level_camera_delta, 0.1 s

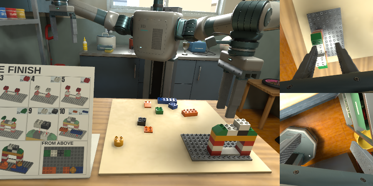R -402 128 991, 0 100 0, -90 0 44, 128. L 273 241 470, 0 100 -1, -3 1 100, 47. Base. Camera 399, 2 39 92, 100 -5 0

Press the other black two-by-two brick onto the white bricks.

R500500500500500500500 L439511533500505500500 B500500500
